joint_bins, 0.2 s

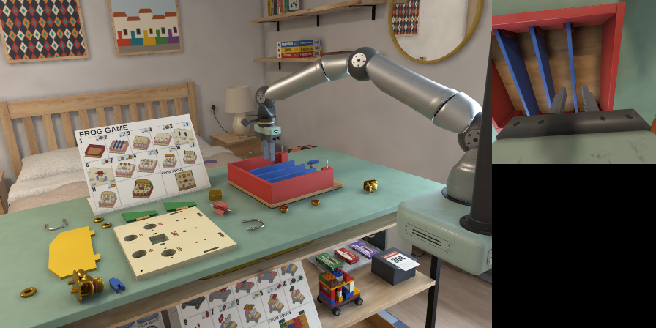R joints -12 57 21 58 -20 68 -60, 670 258 104, 1 0 -100, 100 4 1, 30. Torso joints 502. Base. Camera -511 940 502, 86 -42 -29, -46 -88 -7

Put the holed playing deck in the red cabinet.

128 126 128 126 129 132 128 70 128 128 128 128
